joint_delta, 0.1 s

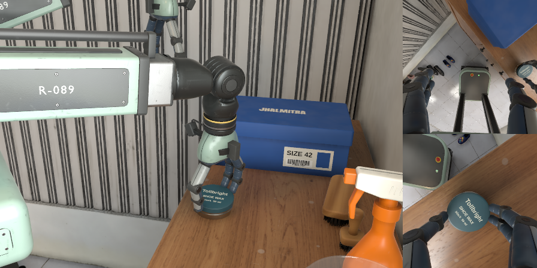R joints 7 85 24 8 -83 -23, 502 -191 40, 5 12 -99, 96 25 8, 73, tips 0 -48 145, 12 42 147, -12 41 147. L joints -8 109 113 0 -109 98, 549 98 251, 0 0 -100, 0 -100 0, 126, tips 0 75 145, 12 -74 147, -12 -74 147. Torso joints 613. Camera 85 -792 471, 50 78 -38, 84 -54 1

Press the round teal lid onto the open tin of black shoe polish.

R486498506482495516485t500511499i500490499m500493499
